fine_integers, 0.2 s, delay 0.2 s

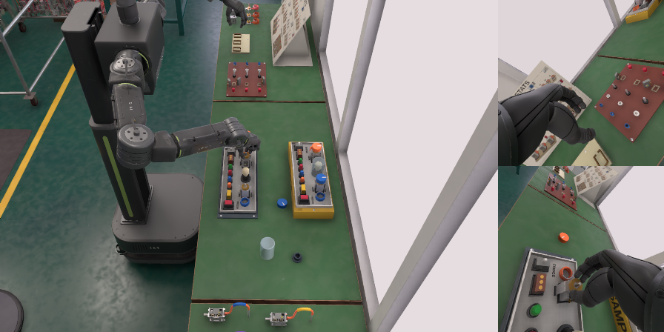R 441 -289 63, -1 -1 -100, 55 83 -1, 20, tips 12 23 104, 20 55 105, 6 55 105, -8 34 54, -18 33 48. L 393 358 191, 0 0 -100, -97 26 0, 36, tips 13 -15 105, 20 -64 106, 6 -64 105, -9 -34 55, -18 -33 50. Base. Camera 448 -1297 1090, 0 68 -74, 100 0 1
44059,-28923,6260,-9045,-30004,206,1973,1242,2268,10433,2009,5504,10467,550,5498,10509,-790,3359,5379,-1815,3304,4844,39290,35811,19108,19115,-24929,-6,3636,1289,-1483,10457,1971,-6387,10575,566,-6371,10495,-857,-3402,5519,-1803,-3302,5003,0,0,0

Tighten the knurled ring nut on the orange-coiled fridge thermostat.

44197,-28885,6322,-18492,-25330,-37,485,1319,2623,10353,1998,5429,10428,543,5278,10423,-891,3478,5178,-1803,3301,4800,39279,35851,19096,19112,-24920,7,3661,1218,-1419,10465,1968,-6383,10576,569,-6366,10498,-864,-3426,5524,-1778,-3312,5006,-2,-20,1
